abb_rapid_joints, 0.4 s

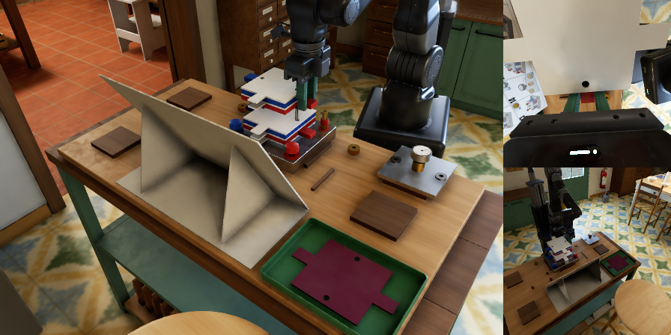R joints 20 17 92 0 71 87, 416 -203 163, 0 0 -100, -95 30 0, 25. Torso joints 328. Base. Camera 1228 34 645, -71 -34 -62, -39 92 -6
MoveAbsJ [20.5,17.3,92.0,-0.1,70.5,86.9], vmax, fine, tool0;
g_MoveTo 25.1;
Set_torso [327.6];
Set_base [0.0,0.0,0.0];

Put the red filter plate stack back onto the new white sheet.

MoveAbsJ [20.3,17.9,92.9,-0.4,69.0,87.3], vmax, fine, tool0;
g_MoveTo 0.0;
Set_base [-0.1,-0.1,0.0];
